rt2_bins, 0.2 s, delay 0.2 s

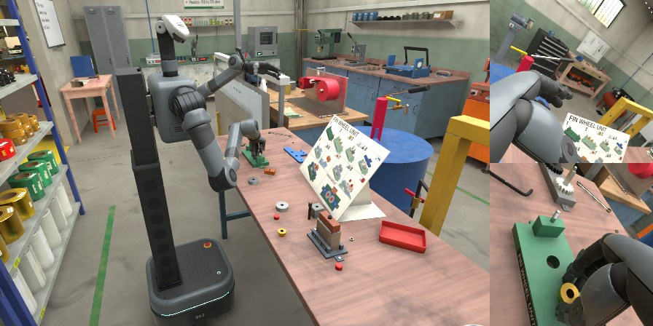R 434 10 855, 0 2 -100, 75 66 2, 24, tips 17 26 123, 25 67 125, 6 66 124, -14 43 56. L 511 44 1261, -9 -95 -28, -99 11 -6, 96, tips 17 13 122, 29 -106 123, 6 -107 125, -18 -107 121. Base. Camera -116 -1242 1485, 32 84 -44, 93 -37 -3

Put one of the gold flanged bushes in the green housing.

0 128 128 133 128 128 128 165 128 127 128 128 128 128 128 128 128 128 128 128 128 128 128 128 128 128 0 128 128 128 128 128 128 128 128 128 128 128 128 128 128 128
